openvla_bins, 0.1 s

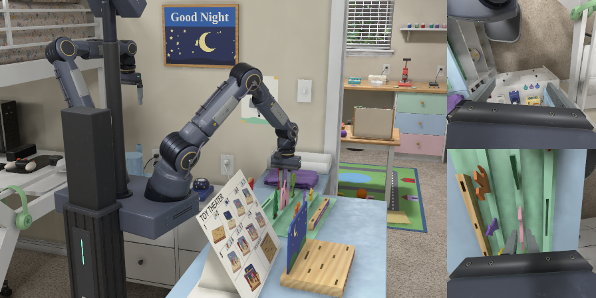R 244 143 1974, 0 96 27, -92 -10 39, 18. L -406 -208 2150, 0 96 27, -86 -14 50, 110. Base. Camera 789, 0 -96 -27

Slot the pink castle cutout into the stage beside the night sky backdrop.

128 128 128 128 128 128 0 128 128 128 128 128 128 255 128 128 128
